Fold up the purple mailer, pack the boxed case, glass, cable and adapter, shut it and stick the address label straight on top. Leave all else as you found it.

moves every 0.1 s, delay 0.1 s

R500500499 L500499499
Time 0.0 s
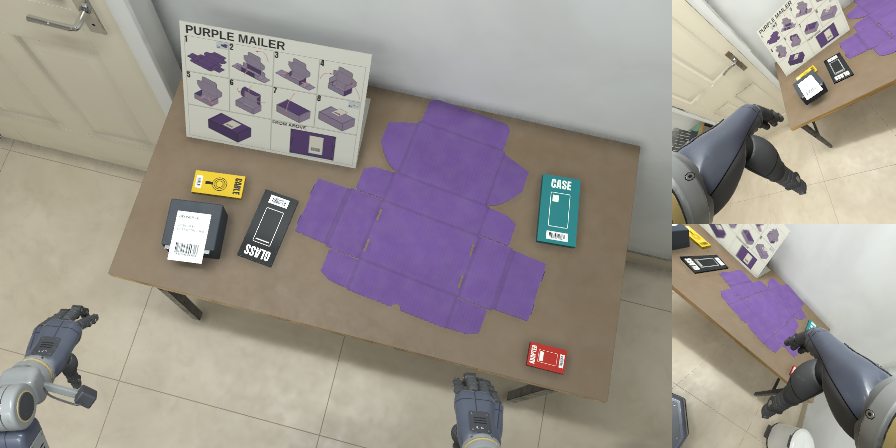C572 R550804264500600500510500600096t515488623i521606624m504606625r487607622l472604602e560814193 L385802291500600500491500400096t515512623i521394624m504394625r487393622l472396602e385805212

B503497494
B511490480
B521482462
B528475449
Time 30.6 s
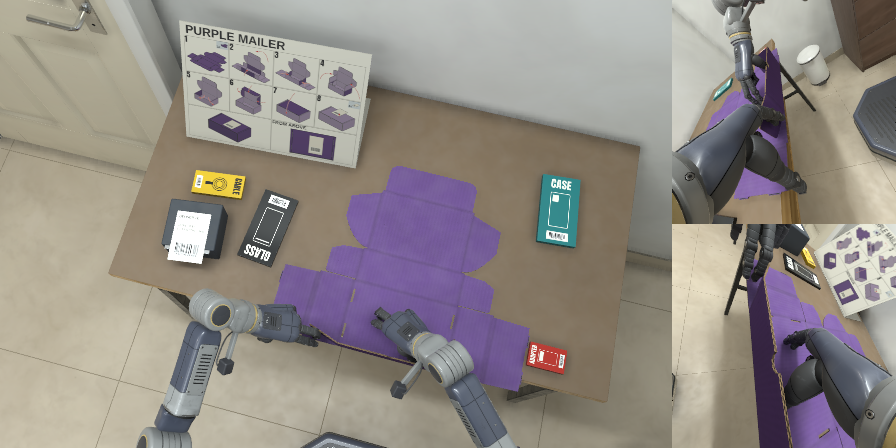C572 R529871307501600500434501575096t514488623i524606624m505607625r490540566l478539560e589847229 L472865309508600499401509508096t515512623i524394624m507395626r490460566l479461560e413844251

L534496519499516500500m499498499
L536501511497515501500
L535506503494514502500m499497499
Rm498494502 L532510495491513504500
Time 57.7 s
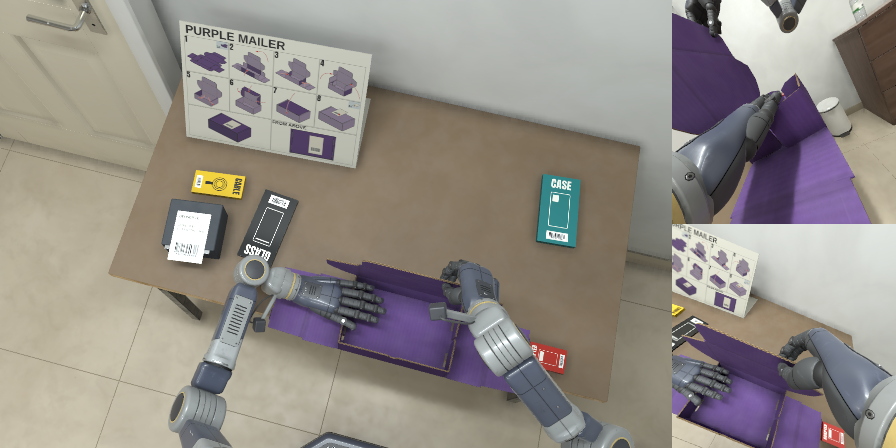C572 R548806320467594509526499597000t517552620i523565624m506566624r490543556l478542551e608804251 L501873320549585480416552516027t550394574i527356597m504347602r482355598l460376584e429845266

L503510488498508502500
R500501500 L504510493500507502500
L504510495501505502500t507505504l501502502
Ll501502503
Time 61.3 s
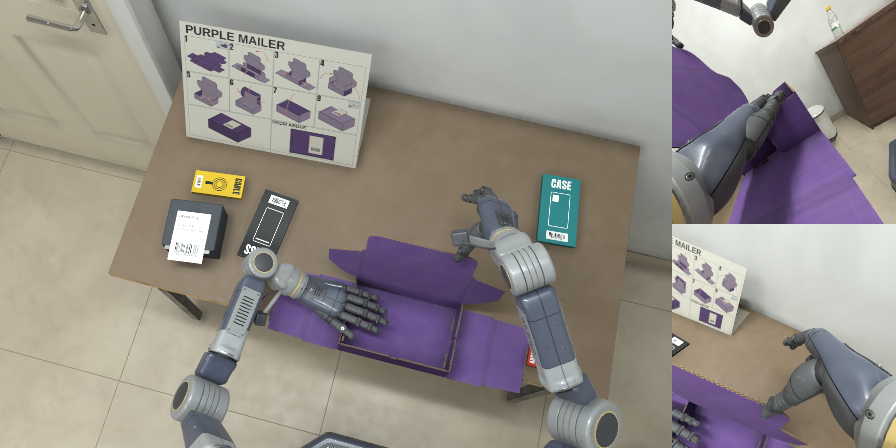C572 R558797346469595508521498598096t515487623i524604625m507607625r490540567l479539559e600794261 L502873317546585473419553526030t556396574i527356597m504347602r482355598l460376584e430843271

R530501460502485493500e527512471 Lt502503503l499499496
R530504458503484492500e526514468 Ll499499497
R530503457503483492500 Ll500500499
R530503457502483492500 Lt500503505l500501501
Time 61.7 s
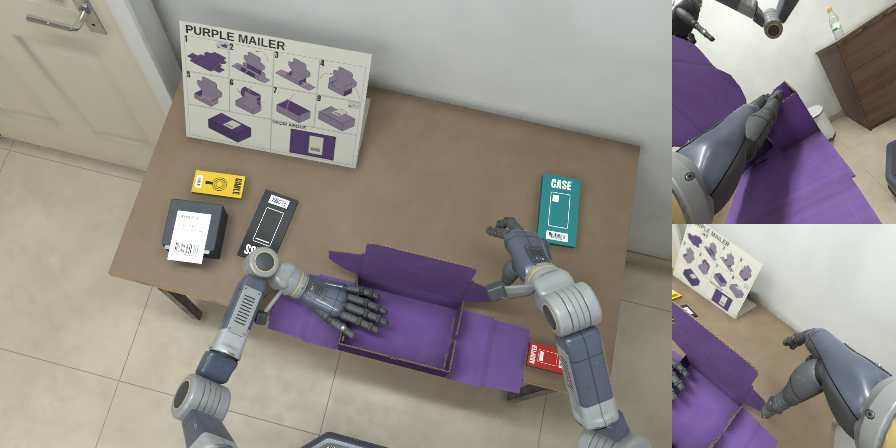C572 R572798329479597507498493600096t515488623i524604625m507607625r490540567l479539559e613798248 L502873317545584471418552524029t556395572i527356597m504347602r482355598l459375579e431843271

R530504457502484491500 Ll501501502
R530505457502484491500 Lt500503506l501501503
R529506458502483492500
R527511460502484494500e508518466 Lt501504506l501502503
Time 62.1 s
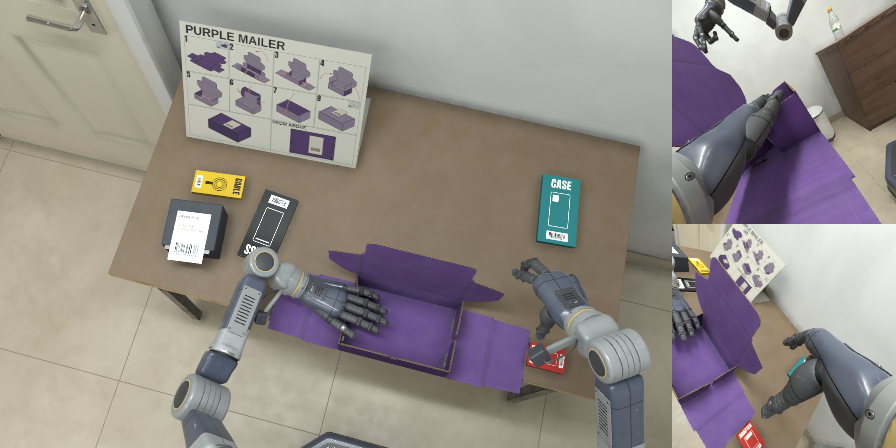C572 R586800310490599507472490596096t515488623i524604625m507607625r490540567l479539559e620804233 L502873316545584471418552524029t556396573i527356597m504347602r482355598l459375581e431843271

R523519463503486496500e504523464
R519528467504487499500 Lt502504506l501502503
R514537470504488501500 Lt501504505
R511542472504489502500 Ll501501503
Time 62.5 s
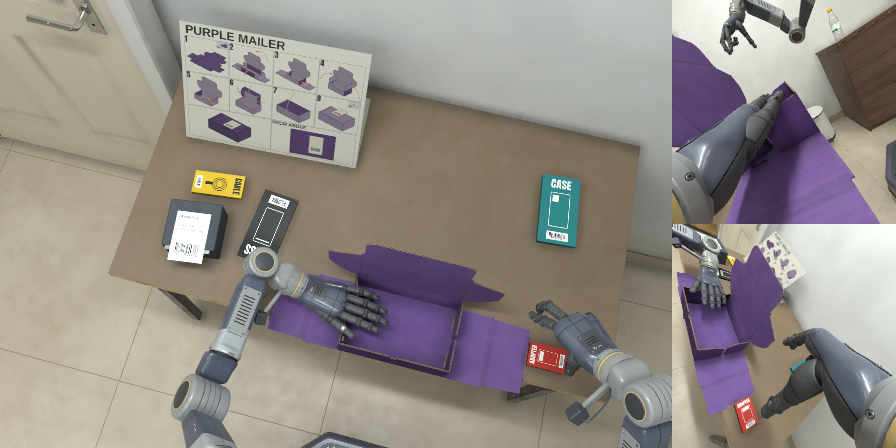C572 R596810295493599512452486587096t515488623i524604625m507607625r490540567l479539559e622816217 L502873316545584471418552525030t557396574i527356597m504347602r482355598l460377583e431843271

R510544474504490503500 Lt502504504l501502503
R510544475504490504500 Lt496502505
R510545474504490504500e475531473 Lt498502505l500502503
R510545474504490503500e474526475
